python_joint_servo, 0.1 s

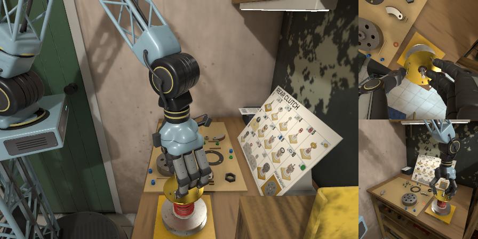R joints 28 28 -20 114 15 40 23, 485 -413 170, 1 0 -100, 16 -99 1, 48, tips 0 -42 175, 30 44 178, 0 30 176, -30 43 178. Torso joints 530. Camera 329 -831 570, 31 83 -46, 93 -37 -4
arm.servo_j([0.495, 0.492, -0.345, 1.987, 0.266, 0.693, 0.404])
arm.gripper.move(0.048)
arm.move_thumb(0.000, -0.042, 0.175)
arm.move_index(0.030, 0.044, 0.178)
arm.move_middle(0.000, 0.030, 0.176)
arm.move_ring(-0.030, 0.043, 0.178)
torso.move(0.530)

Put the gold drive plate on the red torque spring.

arm.servo_j([0.497, 0.499, -0.342, 1.990, 0.270, 0.682, 0.401])
arm.gripper.move(0.034)
arm.move_thumb(0.000, -0.022, 0.171)
arm.move_index(0.030, 0.026, 0.175)
arm.move_ring(-0.030, 0.028, 0.176)
